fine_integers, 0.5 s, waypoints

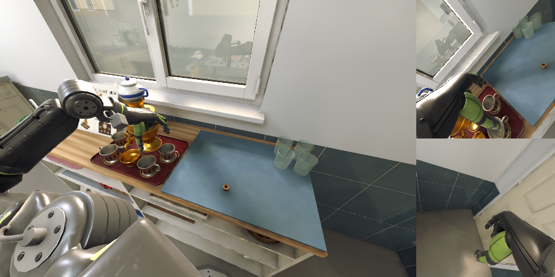R 339 -441 304, -1 -1 -100, 88 -48 0, 38, tips 15 10 124, 15 84 125, 6 43 74, -10 40 66, -22 39 60. L 275 427 237, 10 2 -99, -99 3 -10, 91, tips 15 6 124, 24 -99 125, 6 -100 126, -10 -40 66, -21 -39 60. Base. Head 37 40. Camera 86 51 553, 61 46 -64, 60 -80 0
33904,-44083,30363,27015,15942,-147,3790,1545,1044,12402,1516,8352,12524,635,4317,7444,-989,4042,6606,-2158,3931,5982,27490,42732,23667,-21310,21884,-846,9099,1504,632,12444,2378,-9945,12505,648,-9988,12579,-964,-4035,6635,-2093,-3875,6001,0,0,0,6477,7003

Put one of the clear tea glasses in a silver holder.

33952,-44084,30325,27014,15943,-147,3813,1543,1054,12403,1545,8323,12524,636,4318,7455,-992,4049,6558,-2137,3932,5993,39028,28869,20778,-18927,23838,-1535,9109,1500,635,12443,2388,-9936,12494,643,-10075,12573,-971,-3971,6559,-2081,-3913,5959,1,-2,-1,6477,7003
